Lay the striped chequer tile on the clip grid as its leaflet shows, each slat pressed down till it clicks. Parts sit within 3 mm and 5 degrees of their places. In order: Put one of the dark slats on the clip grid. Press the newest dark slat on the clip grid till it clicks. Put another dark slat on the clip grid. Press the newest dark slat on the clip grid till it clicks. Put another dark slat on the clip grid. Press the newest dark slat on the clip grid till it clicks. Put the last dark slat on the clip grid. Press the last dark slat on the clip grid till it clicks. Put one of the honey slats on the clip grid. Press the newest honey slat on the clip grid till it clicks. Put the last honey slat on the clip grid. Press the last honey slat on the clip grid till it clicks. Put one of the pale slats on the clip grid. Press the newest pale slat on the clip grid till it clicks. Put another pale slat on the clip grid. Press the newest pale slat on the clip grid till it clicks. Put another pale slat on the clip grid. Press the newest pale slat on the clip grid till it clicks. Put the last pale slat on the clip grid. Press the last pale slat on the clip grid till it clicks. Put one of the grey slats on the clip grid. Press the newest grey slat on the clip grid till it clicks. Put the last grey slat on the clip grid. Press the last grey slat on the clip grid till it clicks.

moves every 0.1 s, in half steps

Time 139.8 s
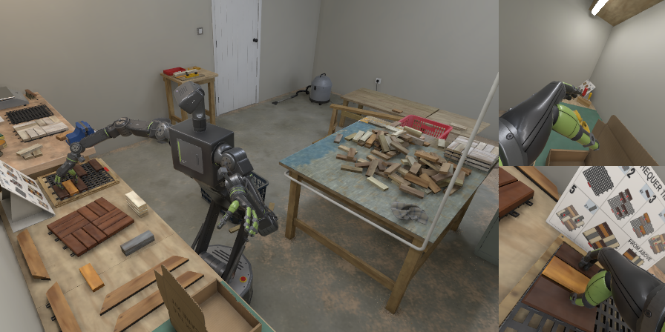C533 R245772613501600500428500431056t515511624i523582625m506582626r490541561l479539556e328696649 L488683434461535415420534550096t515512623i521394624m504394625r487393622l472396602e522742503

R503480499l501499503
R496478494494500506500
R486482485486500516500r500500502l500500501
R478490478483500518500l500500501
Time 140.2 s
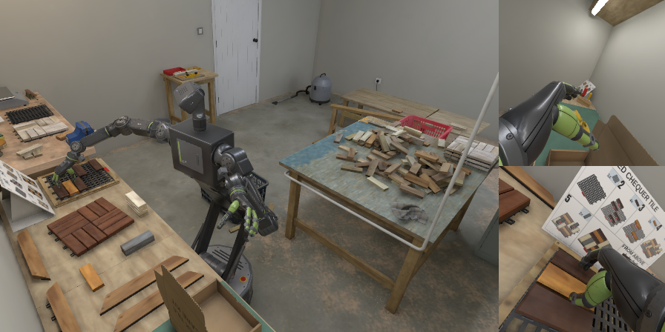C533 R242769610493600493428490431056t515511624i523582625m506582626r490539565l479539559e328695650 L488683434461535415420534550096t515512623i521394624m504394625r487393622l472396602e522742503

R476494477487500515500r500501501
R484498484490500509500r500501501
R494498494
hold
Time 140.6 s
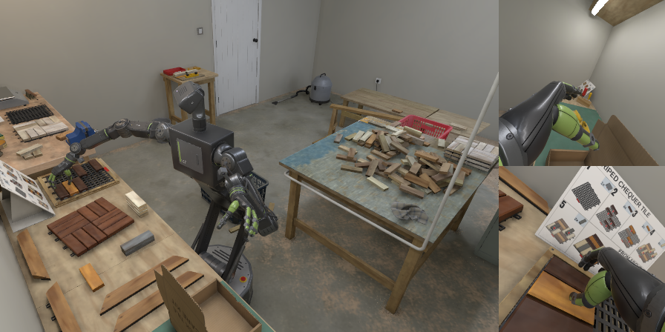C533 R239769608488599487429483432056t515511624i523582625m506582626r490540566l479539559e328698648 L488683434461535415420534550096t515512623i521394624m504394625r487393622l472396602e522742503

hold
hold
R503506499
R503520499
R503524499
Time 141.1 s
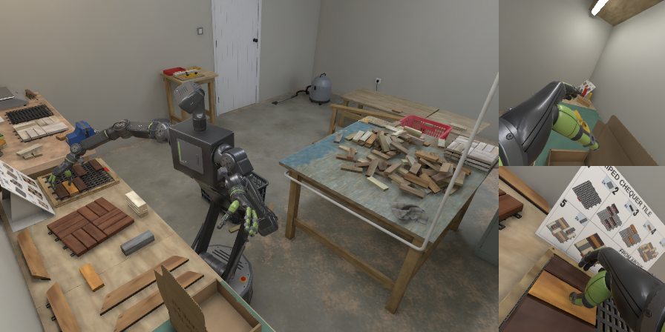C533 R239771607488598487428482432056t515511624i523582625m506582626r490540566l479539559e328699647 L489683434461535415420534550096t515512623i521394624m504394625r487393622l472396602e522742503

R504518501t500501500
R504522499
R501526498
R501530496
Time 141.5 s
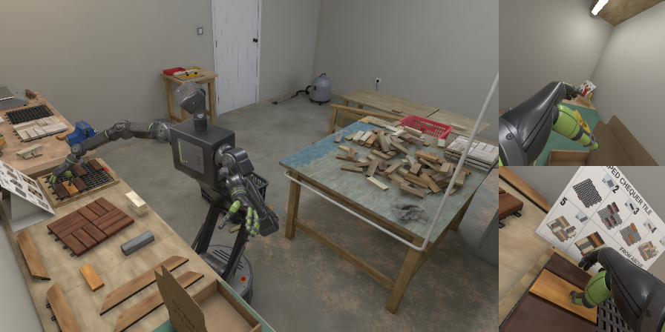C533 R239771608488598488428483433054t516513624i523582625m506582626r490540566l479539559e328700647 L490683433461535415420534550096t515512623i521394624m504394625r487393622l472396602e522742503

R501532496t498498501
R499534496t498497501
R500534494
Rt497496501
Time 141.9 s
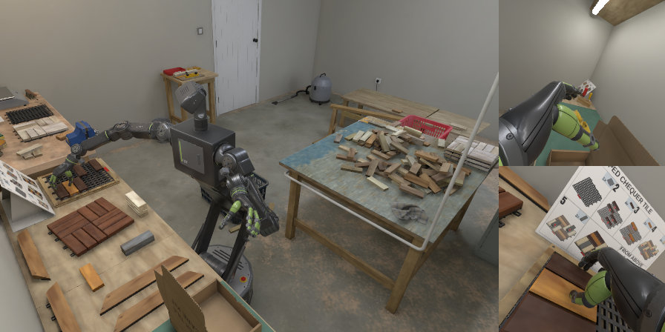C533 R239772608488599488428483433053t516514624i523582625m506582626r490540566l479539559e327701646 L490683433461535415420533550096t515512623i521394624m504394625r487393622l472396602e522742503

Rt497495501
Rt497494501
hold
Rt497491501i500502500m500501500
R503506491499498502500t497490501m500502500
R511466487499500502500t496489500
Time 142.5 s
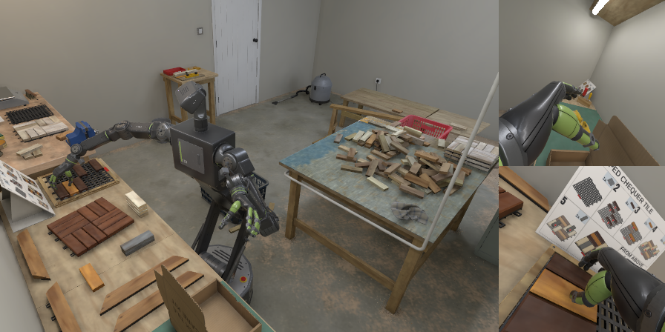C533 R240771608489599489428484433055t514514625i523584625m506583626r490540566l479539559e327700647 L489683434461535415420534550096t515512623i521394624m504394625r487393622l472396602e522742503

R525446464t499488500
R547450436497502508500t501500499
R557474424495500509500t502504500
R550486434496500507500t502505500
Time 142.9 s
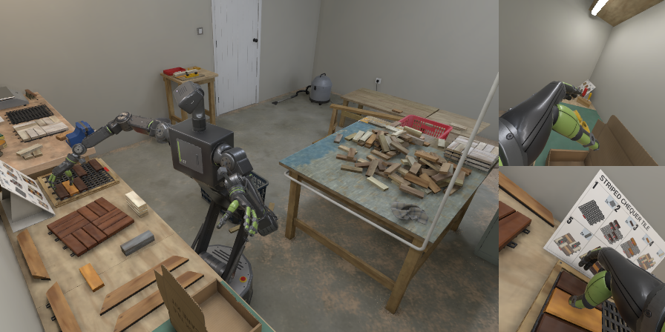C533 R247763596485598487428480434063t514506625i523584625m506584626r490540566l479539559e330689654 L489683434461535415420534550096t515512623i521394624m504394625r487393622l472396602e522742503

R539496446496500505500
R534500448496500505500
R536502449496498505500
R536500451496498505500
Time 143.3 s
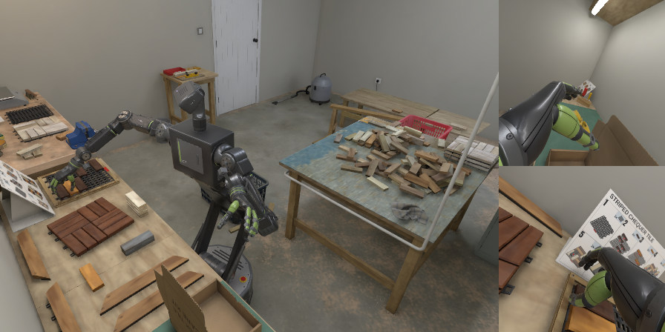C533 R255763585482597485429476434060t515508625i523584625m506584626r490540566l479539559e331688655 L488683434461535415420534550096t515512623i521394624m504394625r487393622l472396602e522742503

R535500453498500506500
R535500453498500506500
R537500447496500505500
R547500429496500507500
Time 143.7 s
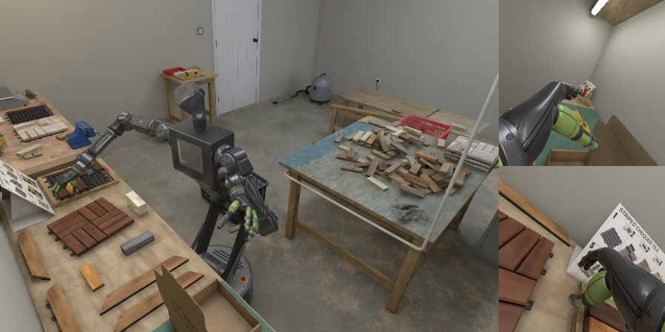C533 R262764574478596483430472434060t515508625i523584625m506584626r490540566l479539559e330690654 L489683434461535415420534550096t515512623i521394624m504394625r487393622l472396602e522742503

R560502410495500509500
R567502400497500509500
R571502397497500508500
R572500393e486562447
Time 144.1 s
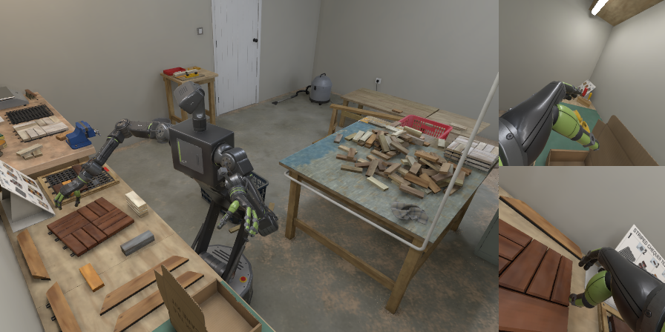C533 R276764553472594480432466435060t515508625i523584625m506584626r490540566l479539559e328700647 L489683433461535415420534550096t515512623i521394624m504394625r487393622l472396602e522742503

R572502393e486562434
R570502393503498499500e486560422
R570504393506498494500
R570504393510500491500
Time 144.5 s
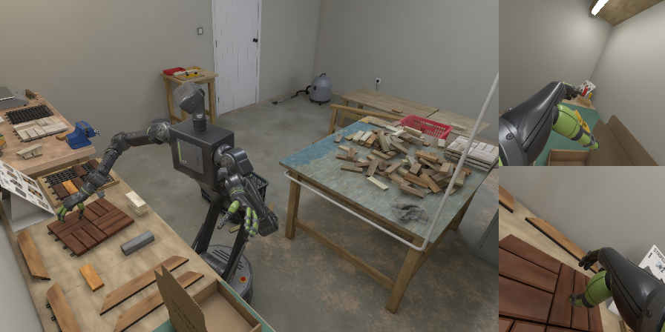C533 R291765530474595482432469433060t515508625i523584625m506584626r490540566l479539559e325713631 L489683433461535415420534550096t515512623i521394624m504394625r487393622l472396602e522742502

R569502395510500489500
R569502395509500486500
R567502394510500484500e511524379
R568502392511498485500
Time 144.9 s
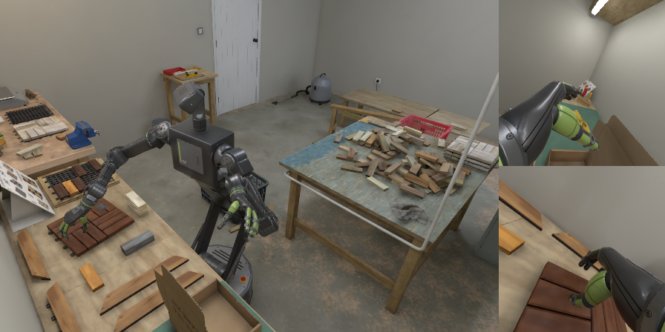C533 R306767507484598489430481432060t515508625i523584625m506584626r490540566l479539559e326722606 L489683433461535415420534550096t515512623i521394624m504394625r487393622l472396602e522742502

R568500392511498485500
R570502393510500484500
R569504397509500486500
R561512407508500490500
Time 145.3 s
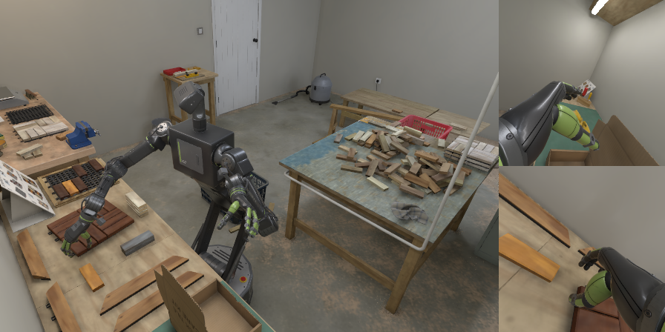C533 R321768483496600498429495430060t515509625i523584625m506584626r490540566l479539559e334723579 L489683433461535415420534550096t515512623i521394624m504394625r487393622l472396602e522742503

R550520422504500493500e549490411
R531526451501500496500
R513528479
R503520497498500499500
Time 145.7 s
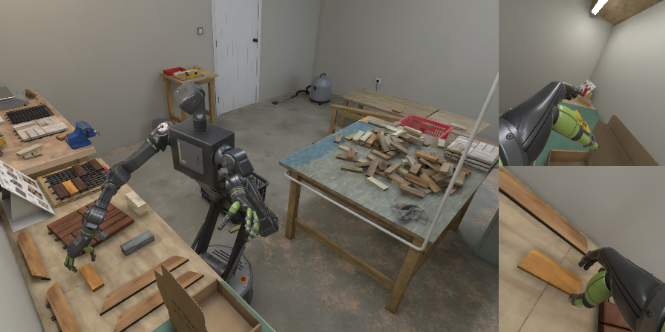C533 R329773471499600501429500430060t515509625i523584625m506584626r490540566l479539559e343723566 L489683433461535415420534550096t515512623i521394624m504394625r487393622l472396602e522742503

hold
hold
hold
hold
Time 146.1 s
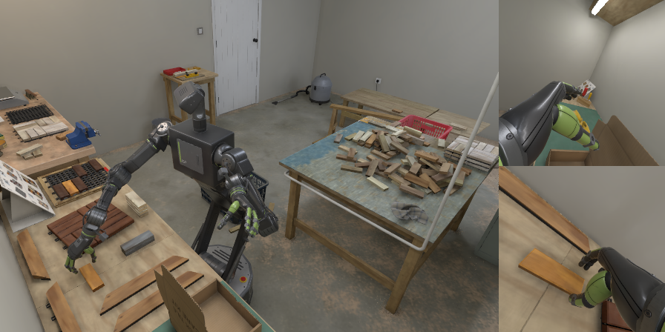C533 R329774471499600500429500430060t515509625i523584625m506584626r490540566l479539559e343723566 L489683433461535415420534550096t515512623i521394624m504394625r487393622l472396602e522742503

hold
R498498506
R497500508
hold
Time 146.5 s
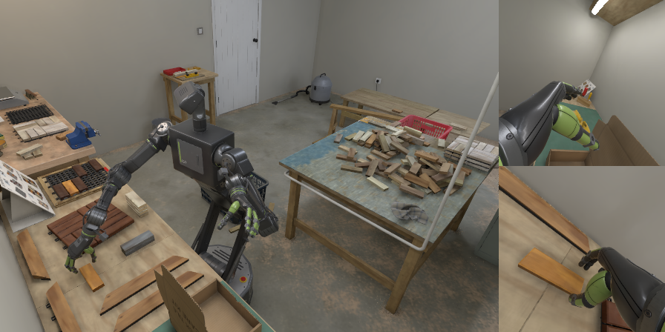C533 R329774471499600500429500430060t515509625i523584625m506584626r490540566l479539559e343723567 L489683433461535415420534550096t515512623i521394624m504394625r487393622l472396602e522742503

R499498504
hold
hold
R512504489
R526512479t500502500i500499500m500499500
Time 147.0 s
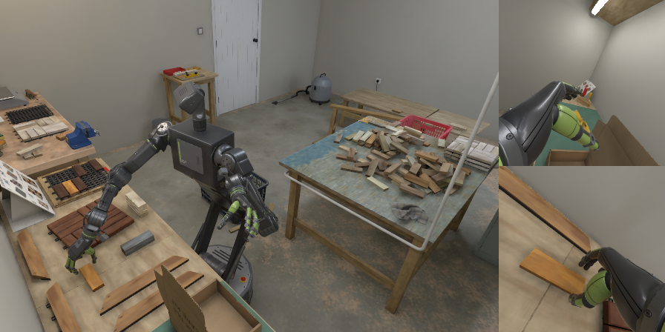C533 R330775471499600500429500430060t515509625i523584625m506584626r490540566l479539559e343723566 L489683433461535415420534550096t515512623i521394624m504394625r487393622l472396602e522742503

R536518470t501505500i500497500m500497500r500500499
R536522470t500503500i500496500m500496500r499500500
R527520477498498499500i500499500m500498500
R514520490t500512498i500494499m500493498r500500498l500501499
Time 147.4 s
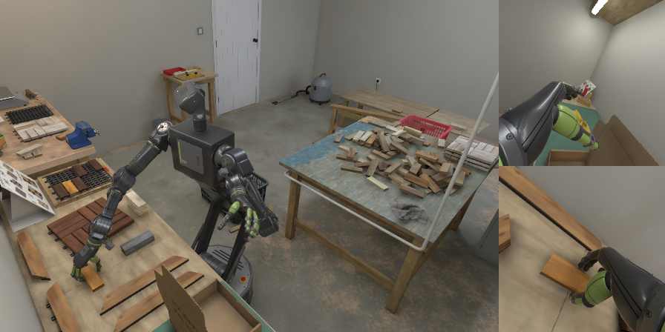C533 R337780464500600500429500429053t515512625i523581625m506581625r490540566l479539559e350724559 L489683433461535415420534550096t515512623i521394624m504394625r487393622l472396602e522742503

R504512499t500501500i500499500m500499500r501500500l500500501
Rm500501500r500500501l500500501
R499498502500500500500i500502500
Rt500504500i500495500m500495500
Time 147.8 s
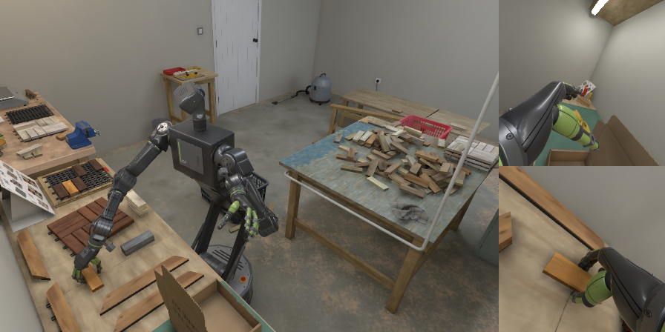C533 R337782464500600500429500429051t515514625i523580625m506580625r490540566l478539560e351725559 L489683433461535415420534550096t515512623i521394624m504394625r487393622l472396602e522742502

Ri500495500m500495500
Rt500505500i500495500m500495500
Rt500507499
Rt502525494i499489498m500489497r500500497l501500498
Rt504539487i498481496m499482494
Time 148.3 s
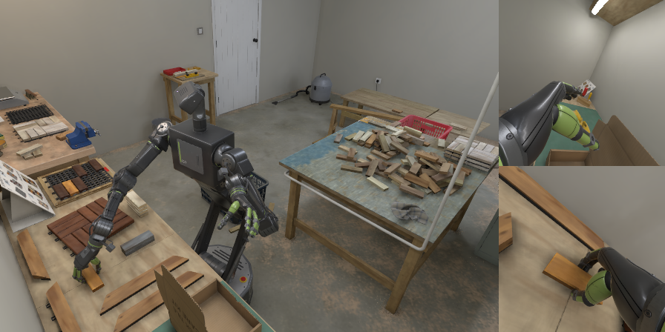C533 R337782464500600500429500429041t515519624i523576625m506576625r490540565l479539559e351725559 L489683433461535415420534550096t515512623i521394624m504394625r487393622l472396602e522742503

Rt504539486i498480495m499481493r500500497l501500497
Rt503536488i498479495m499480493r500500497
Rt503533490i499481496m500482494r500500497l501501497
Rt502529492i499484497m500485496r500500497
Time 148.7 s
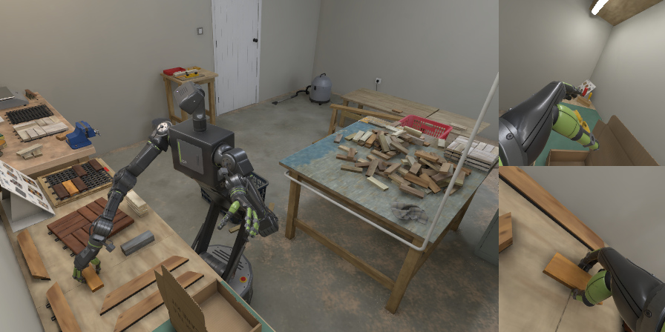C533 R337782464500600500429500429041t515519624i523575625m506575625r490540561l479540555e351725559 L489683433461535415420534550096t515512623i521394624m504394625r487393622l472396602e522742503

Rt501524494i499487498m500488497r500500497l500500498
R499494504t501517497i499491499m500491498r500501497l500500498
R499474504t501514498i500492499m500492498l500500498
R498450506t501512498i500493499m499493498r500501498l500501498
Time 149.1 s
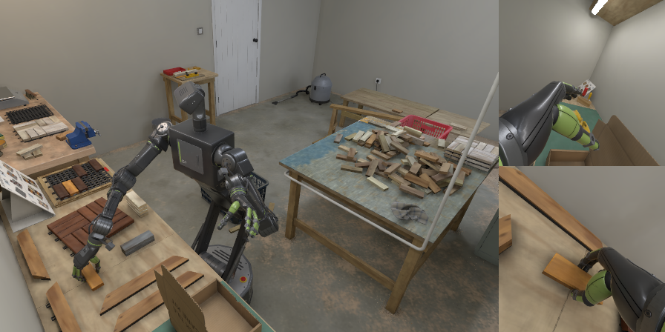C533 R337778464500600500429500429042t515518625i524575626m507575625r490541558l479540553e351724559 L489683433461535415420534550096t515512623i521394624m504394625r487393622l472396602e522742503

R494422519492500506500r500501498
R485406539484498509500t501514497l500501499e441490556
R472410571477496513500t501518496i499491498m500491497r500501499l500501499e426496589
R459422596477494513500t501520496i499490498m500490497r499502499e424500612
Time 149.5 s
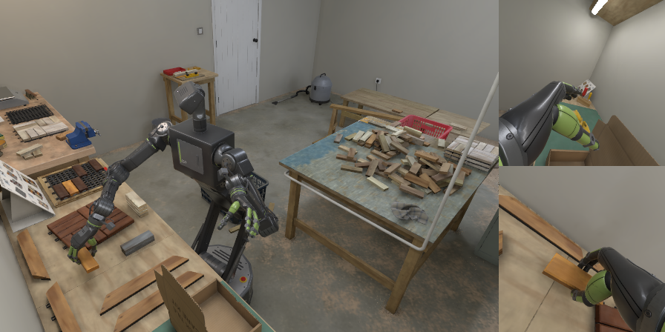C533 R333760474492599487431485429042t515518624i524575625m506575625r490542556l478541551e339723571 L489683433461535415420534550096t515512623i521394624m504394625r487393622l472396602e522742503

R450440612487494508500t502524495i499488498m500489497e433494619
R446452615499494502500t502526494i499487498m500488497e444480610
R445458612513494494500e452464598
R444460610521494488500t502525494e461456584
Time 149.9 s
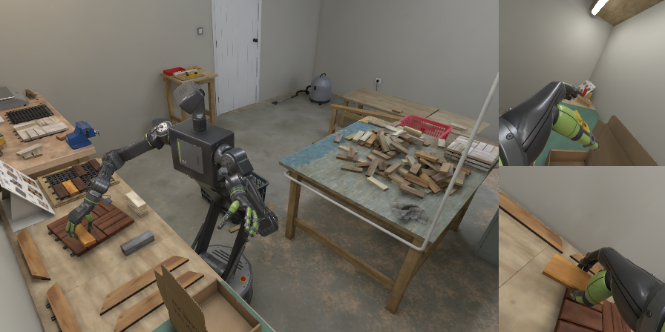C533 R321750497493599488434486426041t515518624i524575626m507575625r489543556l478542551e326719595 L489683433461535415420534550096t515512623i521394624m504394625r487393622l472396602e522742503

R448462603523496487500t502524495i498489498m499489497e469452574
R454464592522498486500t502522495
R466472571t502521495i499490498m499490497
R477480549
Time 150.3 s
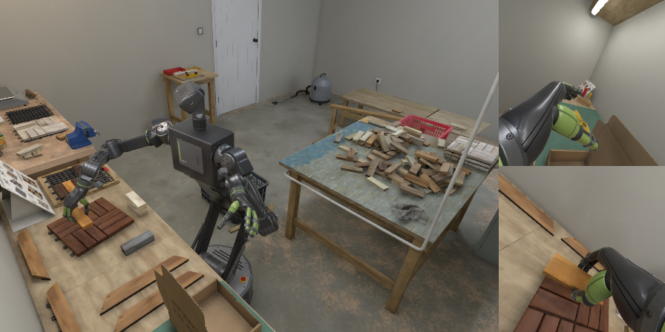C533 R312744515500600499435499424041t515518624i523575626m506575625r489543556l478542551e321710609 L489683433461535415420534550096t515512623i521394624m504394625r487393622l472396602e522742503

R489490526503498499500t502520496
hold
hold
hold
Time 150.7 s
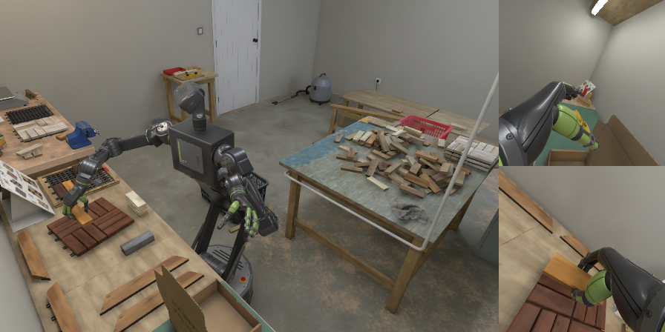C533 R311743517500600500436500423042t515518624i524575626m506575625r489543556l478542551e321709612 L489683433461535415420534550096t515512623i521394624m504394625r487393622l472396602e522742503

hold
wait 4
B499497499
B497490496
B493479493
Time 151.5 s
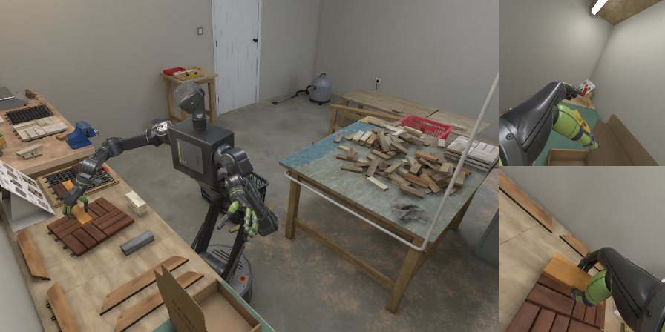C533 R311743518500600501435500424042t515518624i524575626m506575625r489543556l478542551e320709614 L488683433461535415420533551096t515512623i521394624m504394625r487393622l472396602e520742504

B489469489
B485459485
B483451482
R501498504498500499500t501521496 B481444480
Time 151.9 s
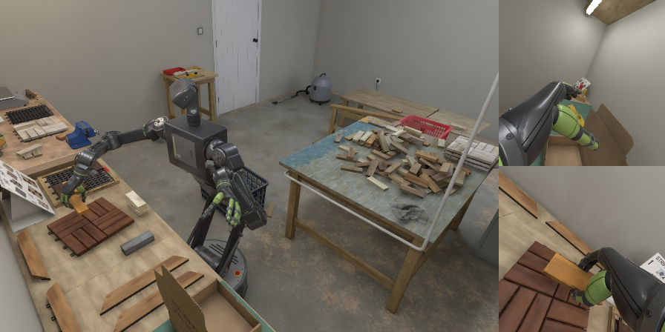C533 R298743540500600500432500427042t515518624i524575626m506575625r489543556l478542551e312709635 L471683448457535417423534554096t515512623i521394624m504394625r487393622l472396602e507741515

B479440478
B478438478
B478439478
B479441478
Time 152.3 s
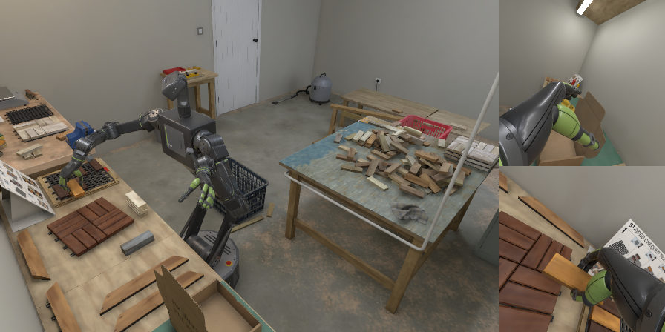C533 R282744569500600500428500431042t515518625i524575626m506575625r489543556l478542551e300709666 L449683467453535419426534558096t515512623i521394624m504394625r487393622l472396602e487742535

B480445479
B482451482
B485458485
B489467488
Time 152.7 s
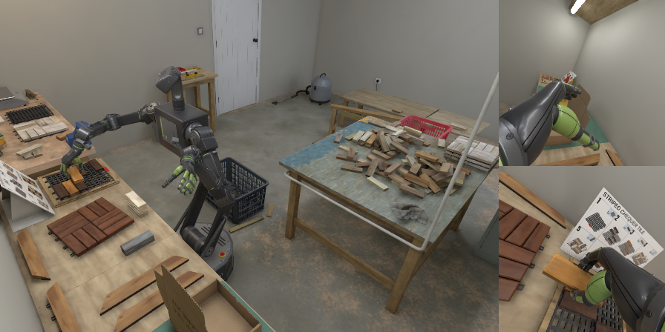C533 R266744602500600500424500435042t515518625i524575626m506575625r489543556l478542551e292709693 L427682490448535422430534563096t515512623i521394624m504394625r487393622l472396602e471742552

B493477492
B496489496
hold
hold
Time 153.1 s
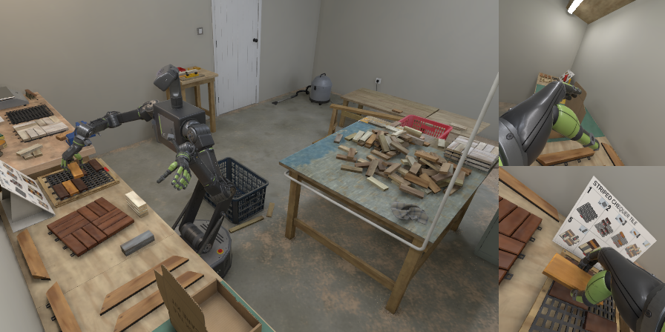C533 R263744610500600500423500437042t515518625i524575626m506575625r489543556l478542551e290709701 L421683495446535423431534564096t515512623i521394624m504394625r487393622l472396602e467742558

hold
hold
hold
hold
